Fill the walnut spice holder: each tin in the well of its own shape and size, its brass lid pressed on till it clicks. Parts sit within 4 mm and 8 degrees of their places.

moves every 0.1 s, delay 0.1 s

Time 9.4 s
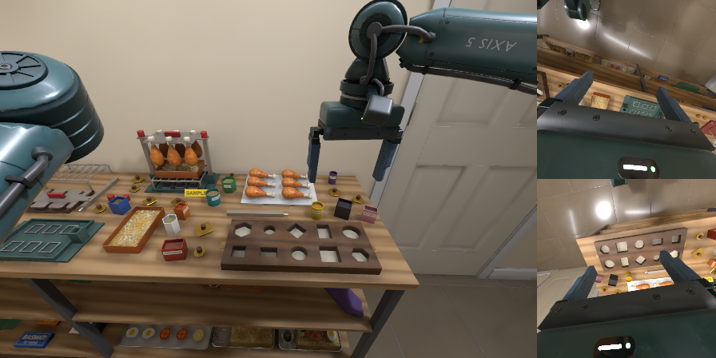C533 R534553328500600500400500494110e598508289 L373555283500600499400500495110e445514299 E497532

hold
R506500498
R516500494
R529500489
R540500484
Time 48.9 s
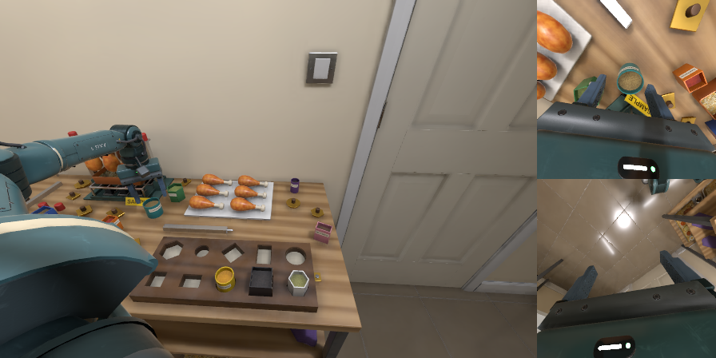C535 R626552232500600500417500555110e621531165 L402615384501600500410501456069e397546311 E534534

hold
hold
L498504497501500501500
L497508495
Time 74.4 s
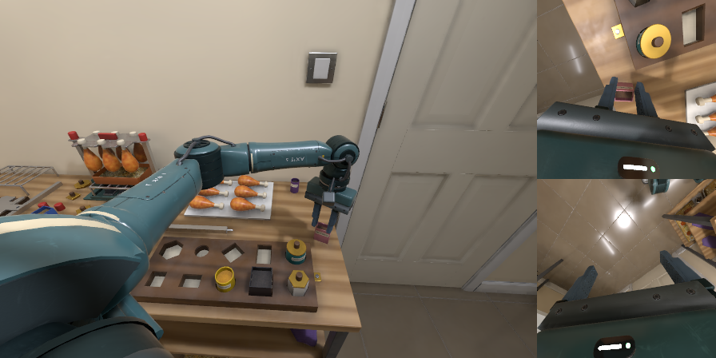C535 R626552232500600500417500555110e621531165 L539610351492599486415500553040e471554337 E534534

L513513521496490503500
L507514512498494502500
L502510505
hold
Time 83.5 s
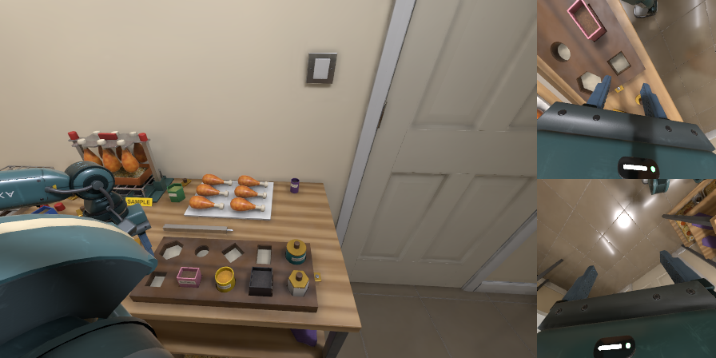C535 R626552232500600500417500555110e621531165 L424610321509599492425501434052e380530266 E534534

L475501503502482502500
L475501502502482502500
L475501502501481502500
L475502502501482502500
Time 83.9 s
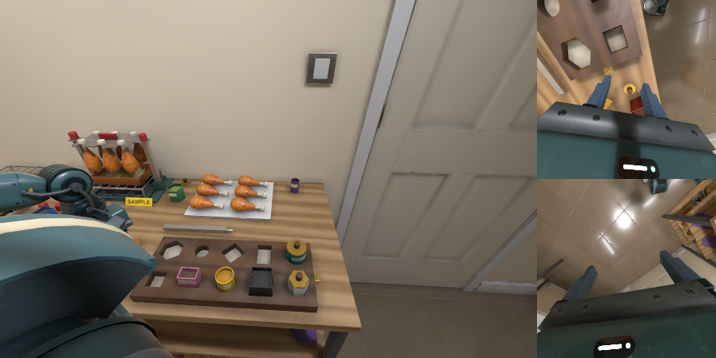C535 R626552232500600500417500555110e621531165 L413610321508600496445501416052e380529259 E534534

L475502502501482503500
L474502501501482503500
L475501502500482502500e500501493
L475501502500482502500
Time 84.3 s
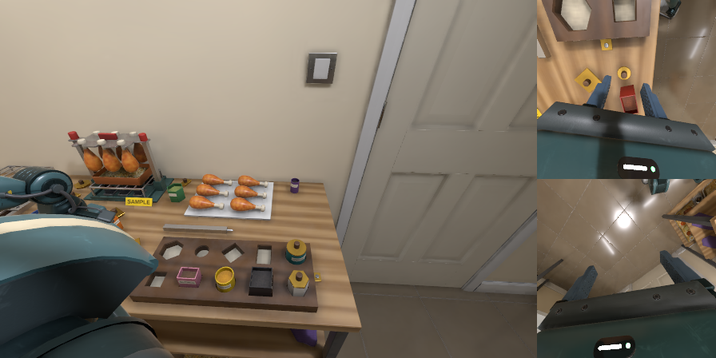C535 R626552232500600500417500555110e621531165 L401611322505600499472501404052e381527255 E534534

L475502502500482503500
L475503501500482503500
L476505501500483502500
L481510501500487502500
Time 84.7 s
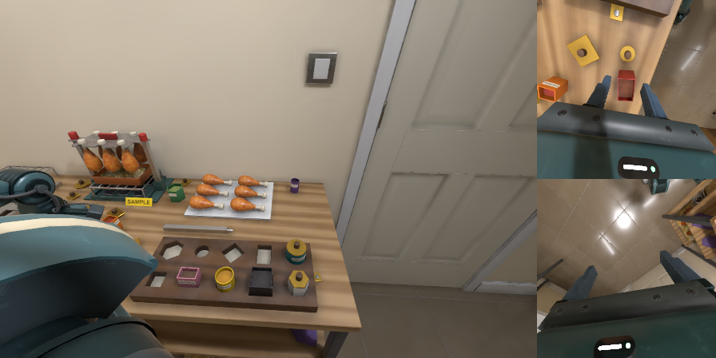C535 R626552232500600500417500555110e621531165 L391612323502600500498500400052e381527255 E534534

L489514501500492502500
L495510500500496501500
hold
hold
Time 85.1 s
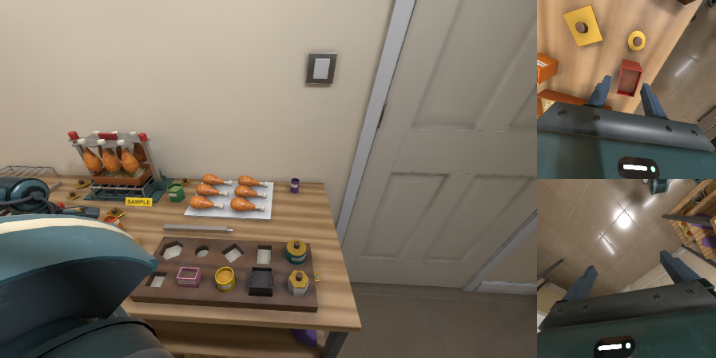C535 R626552232500600500417500555110e621531165 L386616323500600500509500400052e381527256 E534534

hold
hold
hold
L500509498e499505500
L500517497500501500500e498508501
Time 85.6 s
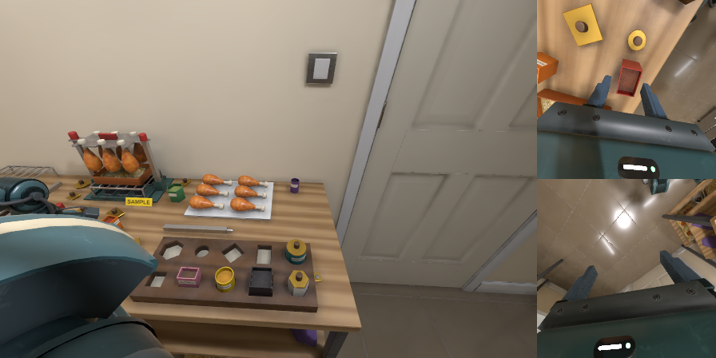C535 R626552232500600500417500555110e621531165 L386617323500600500509500400052e381528256 E534534

L500520498
L500516499
L499509500
hold
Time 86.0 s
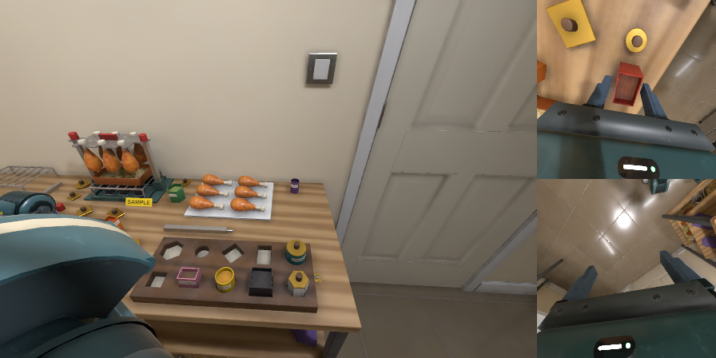C535 R626552232500600500417500555110e621531165 L386624322500600500508500400052e380531257 E534534

L500500500
L501500499500500500460
L500500500500500500460
L500501500500500500460
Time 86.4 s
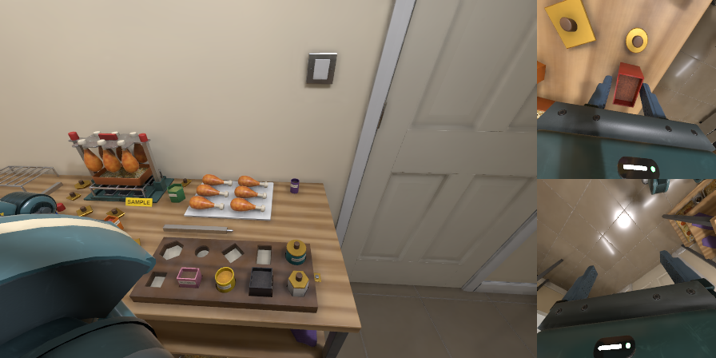C535 R626552232500600500417500555110e621531165 L386624322500600500508500400041e380531258 E534534

L500501500500500500460
hold
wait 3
L500490500
L501477500
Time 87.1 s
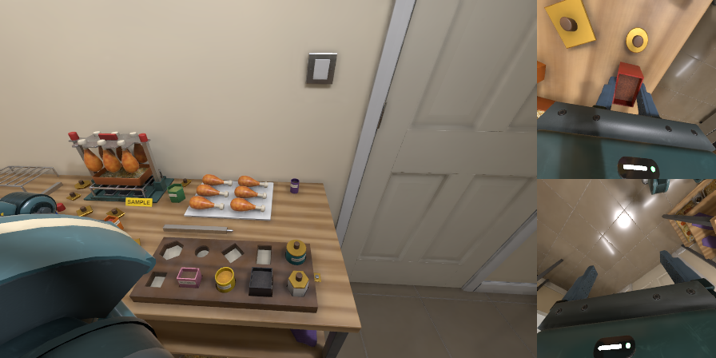C535 R626552232500600500417500555110e621531165 L386624322500600500508500400035e380530257 E534534

L504463500500502500500
L510455501500505500500e504489486
L520461503500509500500e503493492
L530476504500513500500
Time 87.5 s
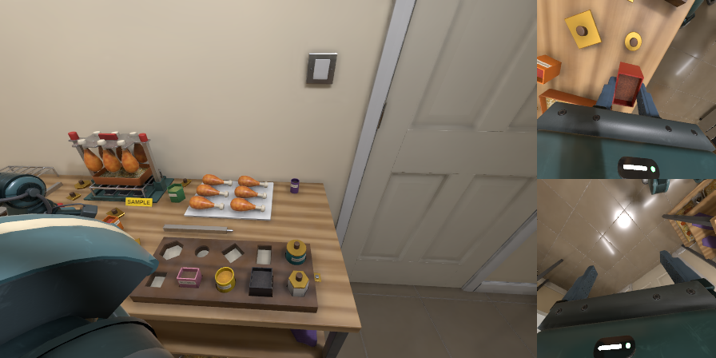C535 R626552232500600500417500555110e621531165 L388611322500600500505500400035e381526253 E534534

L538489505500516500500
L543496506499519499500
L544499506499520499500
L544500506500519500500
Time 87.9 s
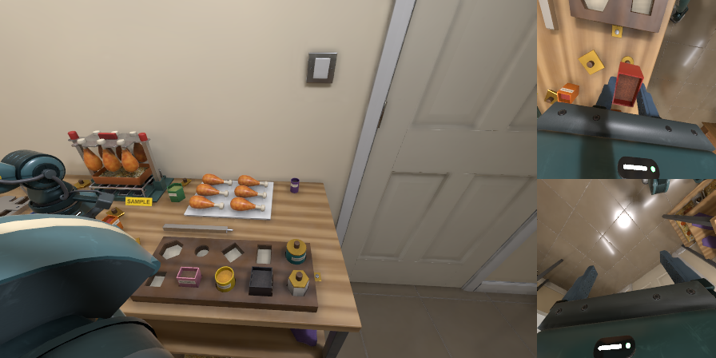C535 R626551232500600500417500555110e621531165 L403604324500600500483500402035e381524256 E534534

L544501506500519500500e498508526
L543500506500519500500e499511529
L544500506500519499500
L545500506500520499500
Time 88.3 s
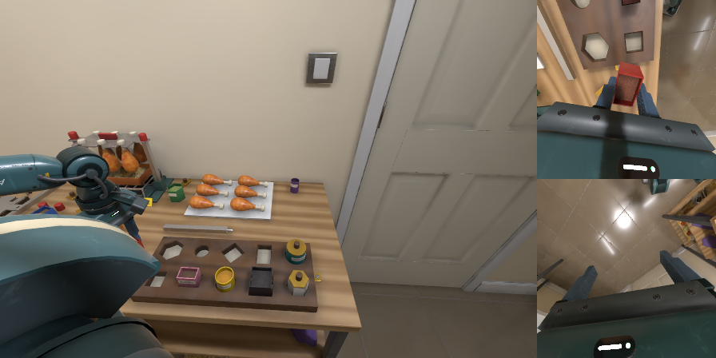C535 R626552232500600500417500555110e621531165 L424604327500600500453500412035e381528271 E534534

L544500506500520500500
L543500506500519500500
L544500506500519499500
L544500506500519499500
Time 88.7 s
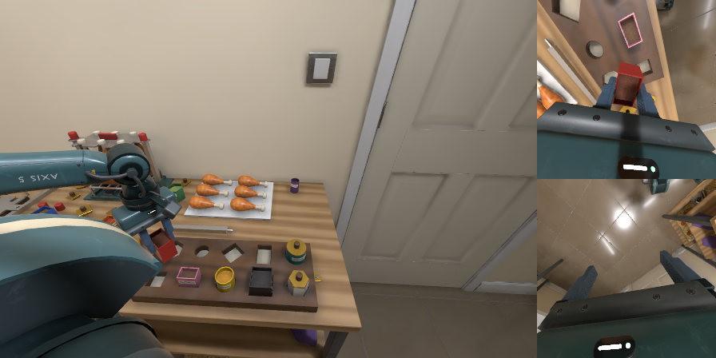C535 R626552232500600500417500555110e621531165 L442604330500600500430500429035e384534288 E534534

L544500506500519500500
L544500506500519500500
L544500506500519500500
L544500506500520499500
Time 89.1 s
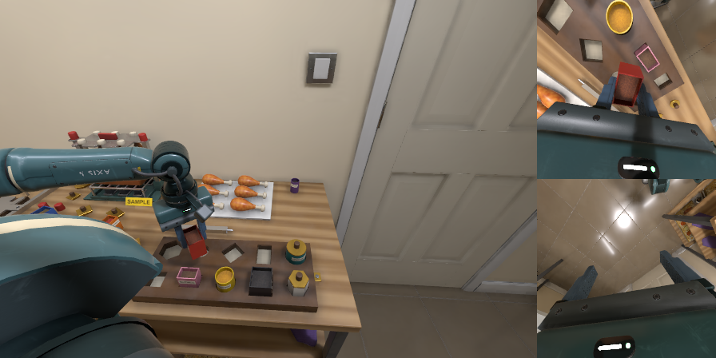C535 R626552232500600500417500555110e621531165 L458604332500600500415500448035e390540302 E534534

L544500506500520499500
L544499506501519500500
L544499506501519500500
L544500506500520500500e539513530
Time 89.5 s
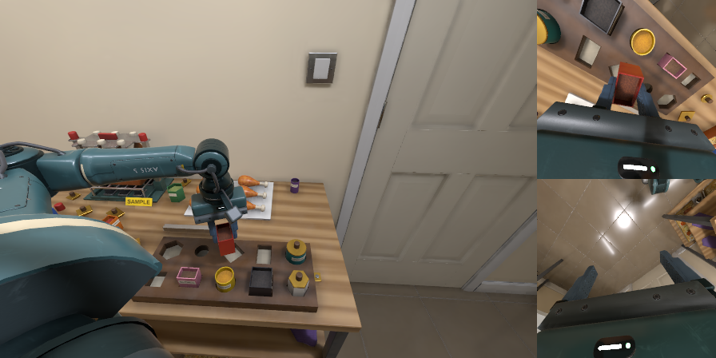C535 R626552232500600500417500555110e621531165 L477604335500600500404500474035e403549318 E534534

L542503506500519500500e540510526
L538507505500517499500
L527513503500511499500
L514516502500506500500
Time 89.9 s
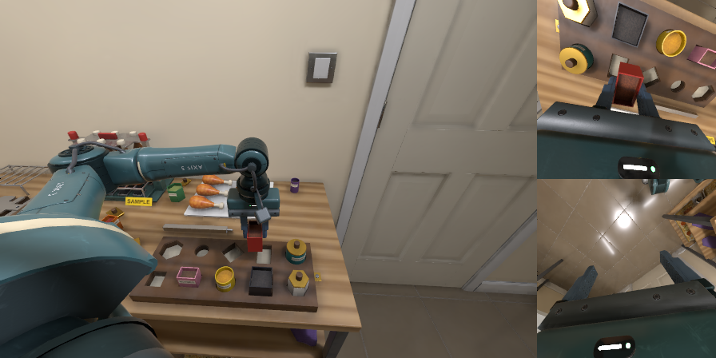C535 R625551232500600500417500555110e621531165 L496606337500600500400500503035e422555330 E534534

L505511501
L501504500
hold
hold
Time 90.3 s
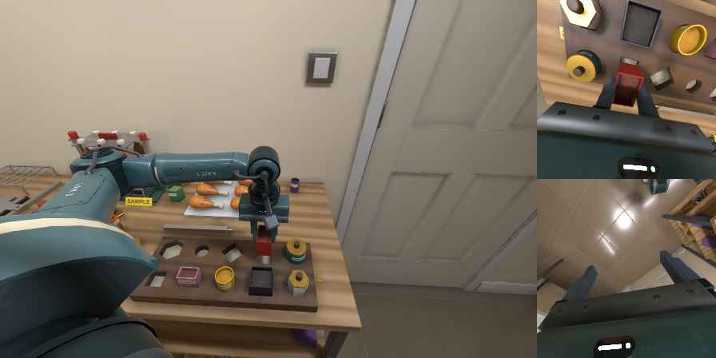C535 R626551232500600500417500555110e621531165 L498609337500600500400500506035e423556331 E534534

L499510501
L499520501500500499500
L499525501
L499524500
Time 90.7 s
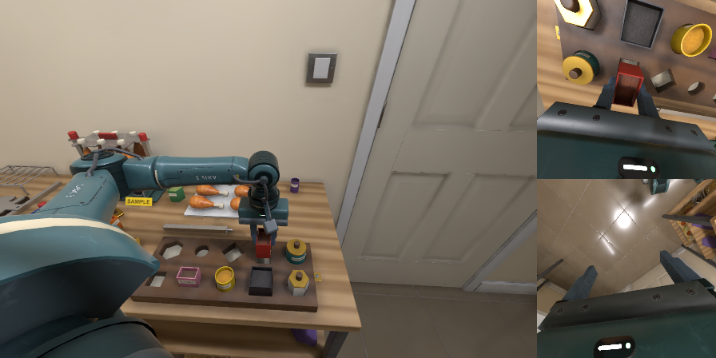C535 R626551232500600500417500555110e621531165 L498615338501600500400501506035e423558330 E534534

L500519500
L500513500
L500507500
hold
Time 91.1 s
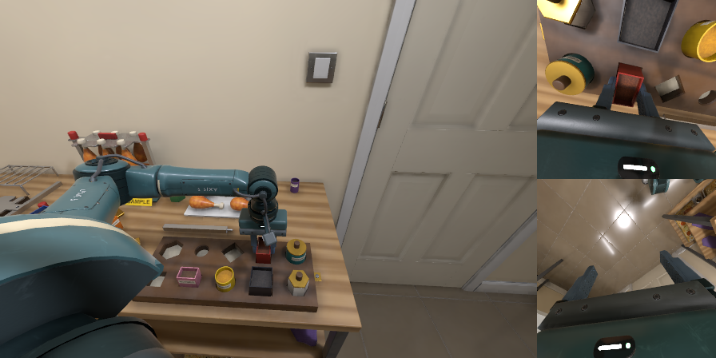C535 R626551232500600500417500555110e621531165 L498622338501600500400501506035e423560330 E534534

L500502500
hold
L500502500500500500512
hold
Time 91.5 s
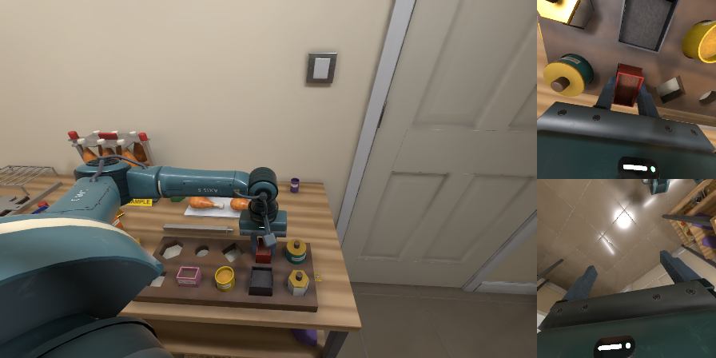C535 R626551232500600500417500555110e621531165 L498622338500600500400500506041e423560330 E534534

hold
hold
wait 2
L500498500
L501489501
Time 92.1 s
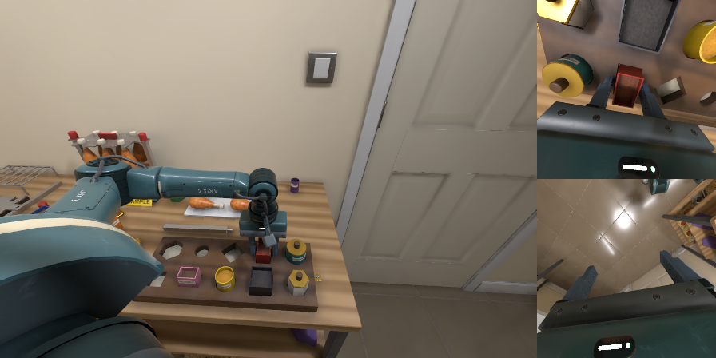C535 R626551232500600500417500555110e621531165 L498622338501600500400501506047e423560330 E534534

L502480505501501500500
L506476516503502500500
L511478529506503499500
L516485542509504499500
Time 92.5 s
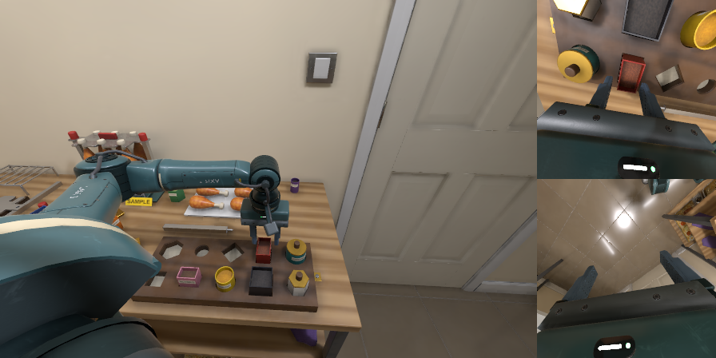C535 R626551232500600500417500555110e621531165 L500614342501600503400501508047e424558330 E534534

L518494550511505499500
L520499553512505499500
L521500555513505498500
L521500555513505498500
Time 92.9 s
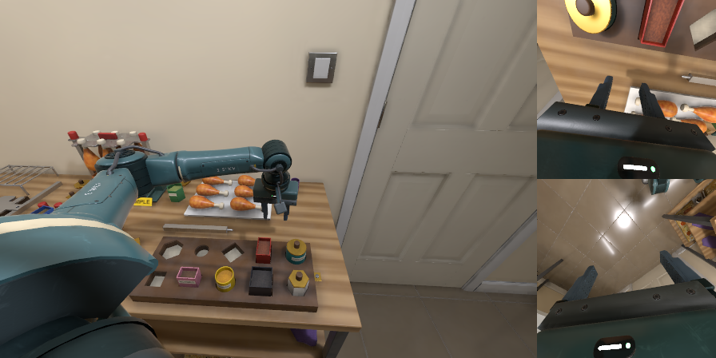C535 R626551232500600500417500555110e621531165 L507611363503598518401500515047e432558334 E534534

L521500554512505498500
L521500555512506497500
L521500554512506497500
L521499555513505497500
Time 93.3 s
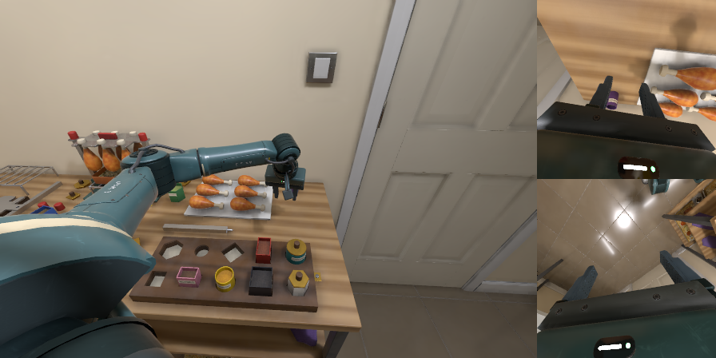C535 R626551232500600500417500555110e621531165 L516611386508594534403500522047e441558336 E534534

L522499554513505496503
L520501552512505496500
L518505548511505497500
L514509535508504498500
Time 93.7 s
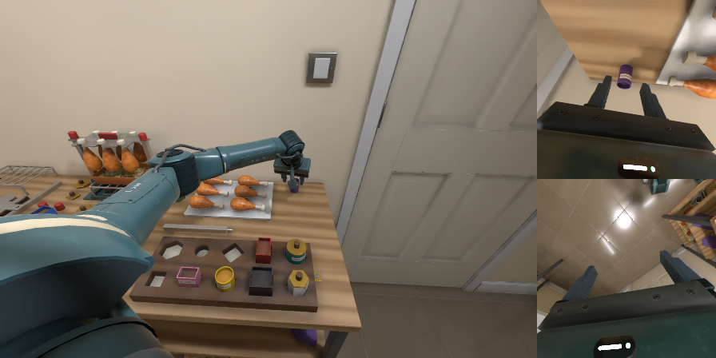C535 R626551232500600500417500555110e621531165 L525612410516586549405500530050e457560337 E534534

L509512522505502498500
L504509510
hold
hold
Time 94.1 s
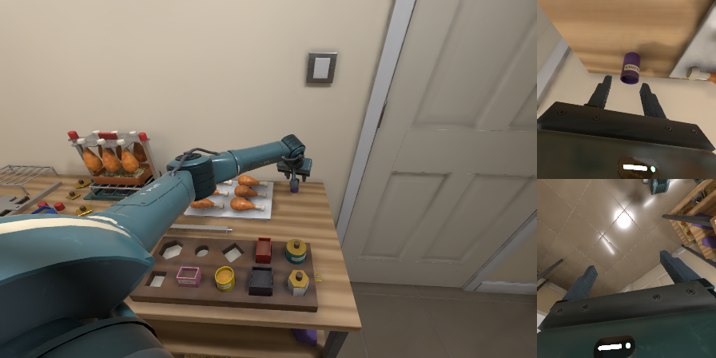C535 R626551232500600500417500555110e621531165 L527615416518583553405500532050e462561337 E534534

hold
hold
L498509503
L497517506
L499520507
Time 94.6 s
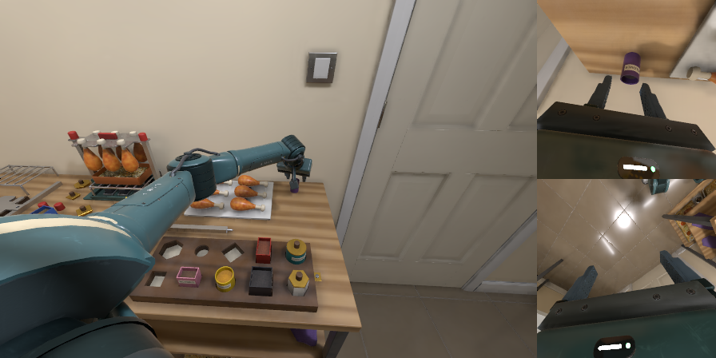C535 R626551232500600500417500555110e621531165 L527616416518583553405500532050e462562337 E534534

L501516505
L501509502
L500503501
hold
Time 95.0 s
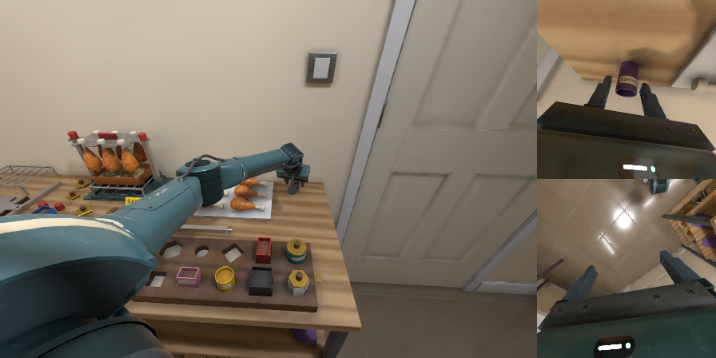C535 R626551232500600500417500555110e621531165 L527623418518583553405500532050e466564336 E534534

L500500500501500501460
L500500500501500501460
L500500500500500500460
L500500500500500500464
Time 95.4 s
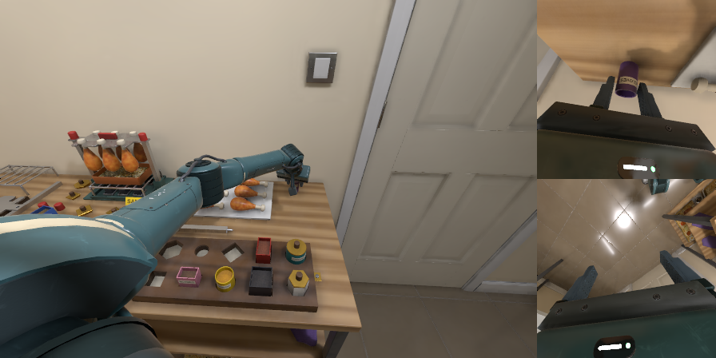C535 R626551232500600500417500555110e621531165 L527623418517583553405499532033e466564336 E534534

hold
L500500500500500500500
hold
hold
L499491498
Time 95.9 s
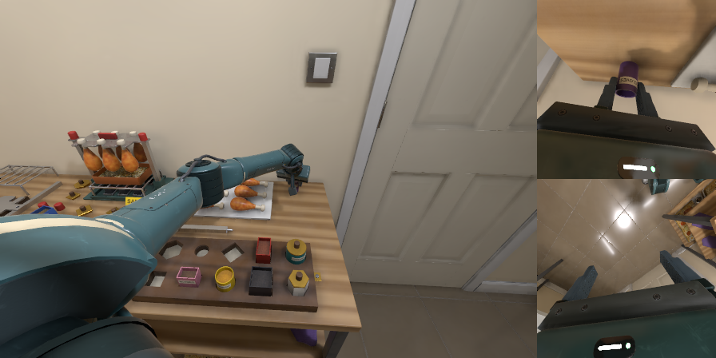C535 R626551232500600500417500555110e621531165 L527623418517583553405499532033e466564336 E534534

L498480494
L494466489
L490461483499498500500
L483462477499494500500
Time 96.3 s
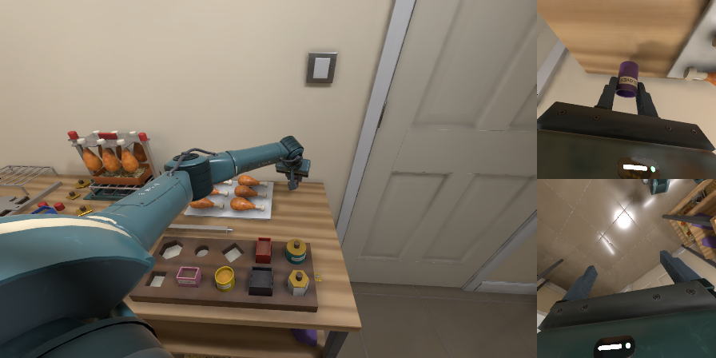C535 R626551232500600500417500555110e621531165 L525613415517583554405499532033e460561337 E534534

L475471470500491500500
L467483466500487500500
L462495463500484500500
L460500461499483501500
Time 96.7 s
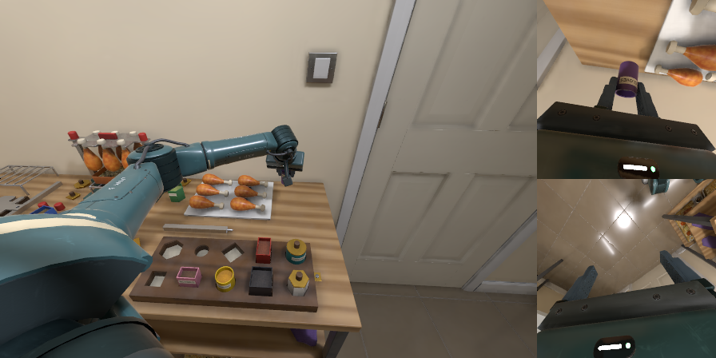C535 R626551232500600500417500555110e621531165 L515602403510583556401500517033e445556337 E534534

L460501462499483501500
L461500462499483500500
L460501461500483500500
L460501462500483501500
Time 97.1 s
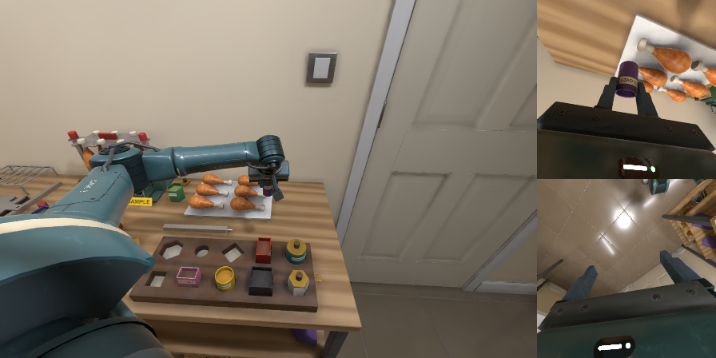C535 R626551232500600500417500555110e621531165 L496602384495583556400500491033e427555332 E534534

L460501461499483501500
L461501461499483501500
L460500460500483500500
L459501460500482500500
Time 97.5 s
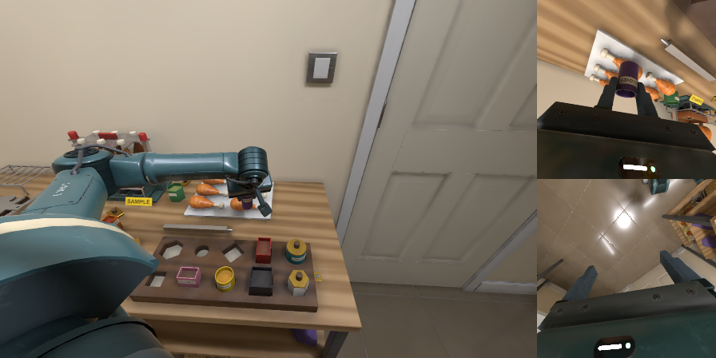C535 R626551232500600500417500555110e621531165 L482603370483583554405500470033e419554328 E534534

L460500461500483500500
L461501460499483501500
L461501460499483501500
L463504463499484501500
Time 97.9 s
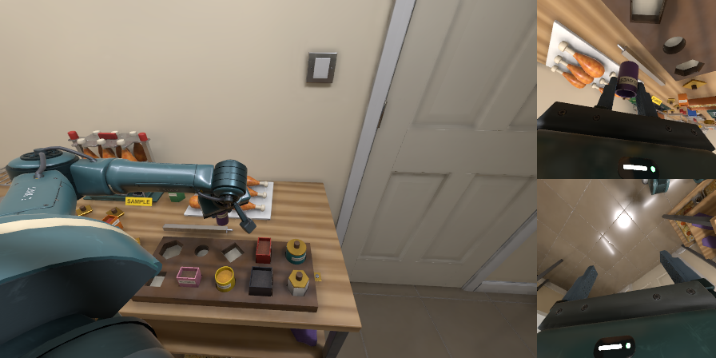C535 R626551232500600500417500555110e621531165 L466603353471583548414500448033e408552321 E534534

L469508469500486500500
L479513478500490500500
L489515488
L496511496499498500500
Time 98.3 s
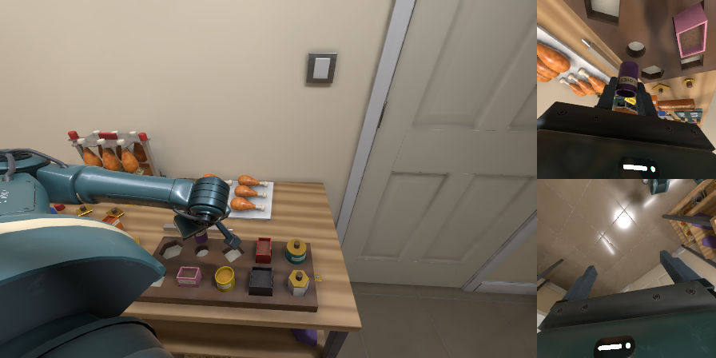C535 R626551232500600500417500555110e621531165 L455607342464583543424500435033e401549315 E534534

hold
hold
L500500500
L500502500
L499510499501500501500
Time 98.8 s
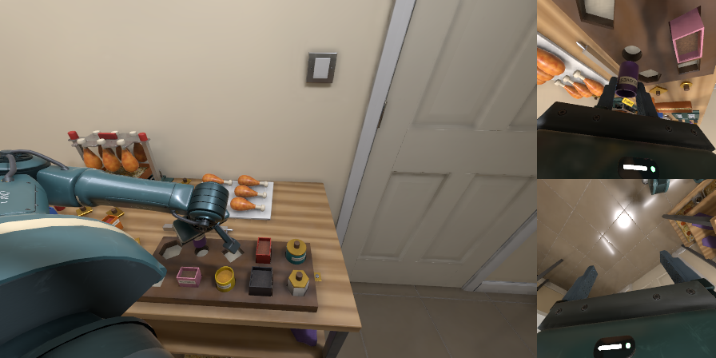C535 R626551232500600500417500555110e621531165 L454609342463583542425500434033e400549315 E534534

L499520499
L499525499
L500524500
L500520500
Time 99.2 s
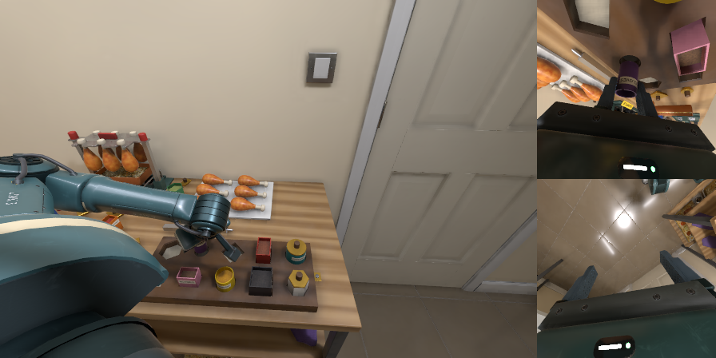C535 R626551232500600500417500555110e621531165 L454617341462582542425500434033e402552316 E534534

L499514500
L499507500
hold
hold
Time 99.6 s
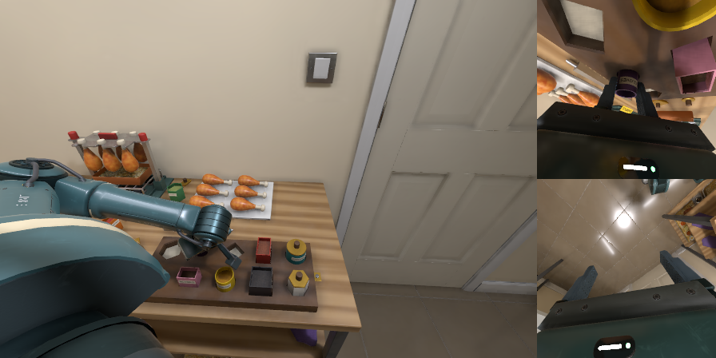C535 R626551232500600500417500555110e621531165 L454621341463582543425500434033e402554316 E534534

hold
L500503500500500500512
hold
hold
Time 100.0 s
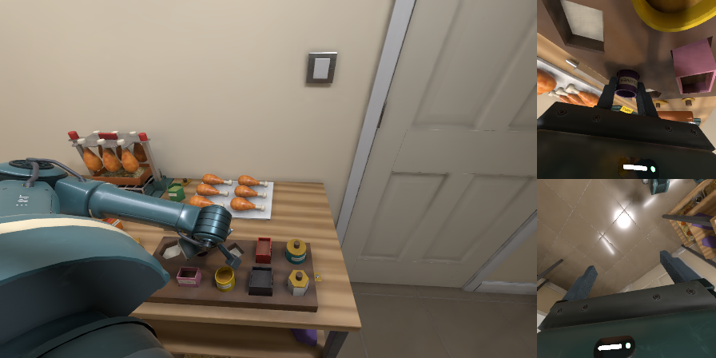C535 R626551232500600500417500555110e621531165 L454621341463583542425500434038e402554316 E534534

hold
L500499500
hold
L500494501
L499484500
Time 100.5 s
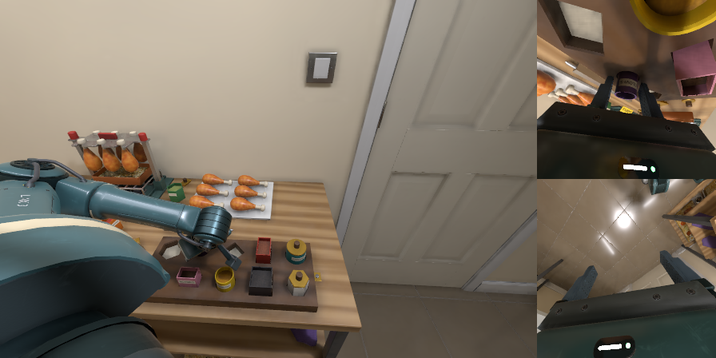C535 R626551232500600500417500555110e621531165 L454622341463583542425500434045e403554316 E534534

L495475501499499499506
L488469503497497498500
L477473507496495497500
L465483510494492495500
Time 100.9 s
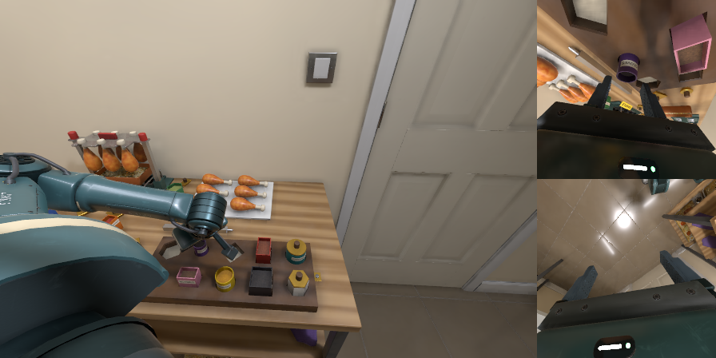C535 R626551232500600500417500555110e621531165 L450611342463584539427500432051e396546310 E534534

L457494513493490493500
L452500515493489491500e476477461
L451503515493488491500
L451503514494488491500
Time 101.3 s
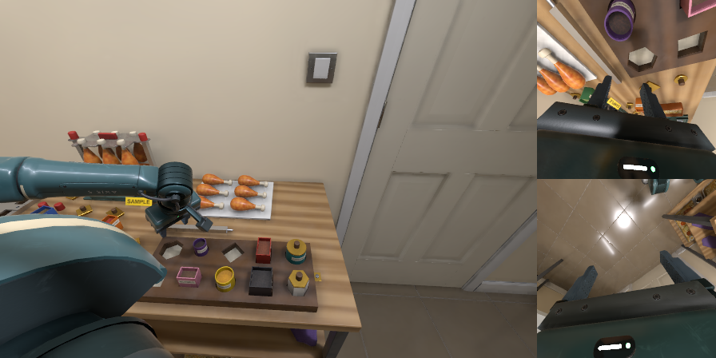C535 R626552232500600500417500555110e621531165 L432609348468591526437500422051e387537295 E534534

L451503514494489491500
L451503515494489490500
L453503516495489490500
L453503516495488491500e497503493
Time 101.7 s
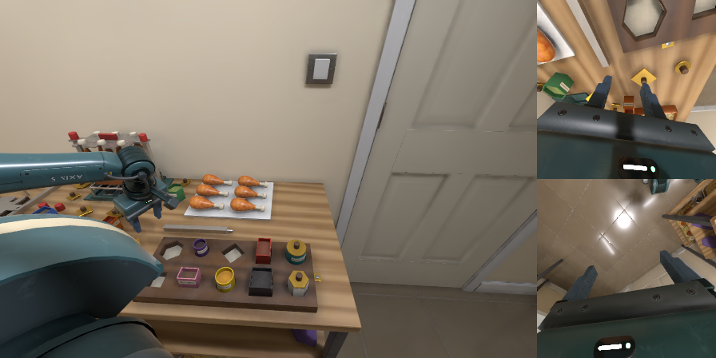C535 R626552232500600500417500555110e621531165 L414610353476596514449500414051e384534288 E534534

L452502516495488490500e499506499
L453502516496489490500
L454503516497489490500
L457505515497490491500
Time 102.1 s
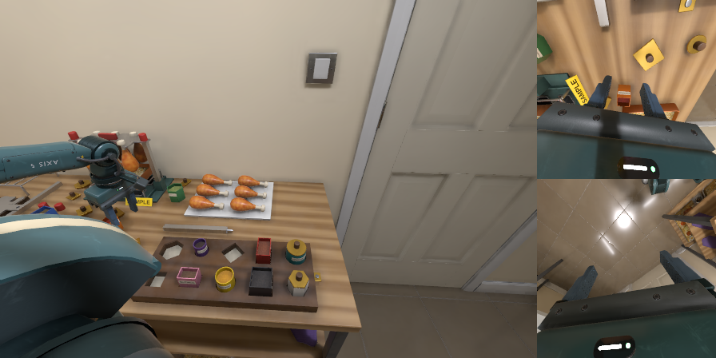C535 R626552232500600500417500555110e621531165 L394611360489599504464500407051e384535287 E534534

L465509512498492493500
L477512508499494496500
L489511504500497498500
hold
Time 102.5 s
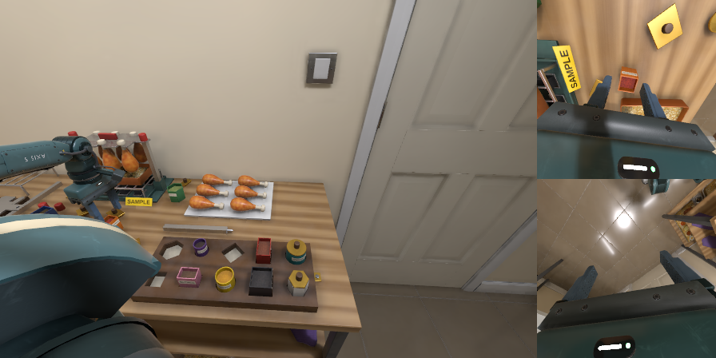C535 R626552232500600500417500555110e621531165 L379615365500600500476500403051e386538294 E534534

hold
hold
hold
L499500500
hold
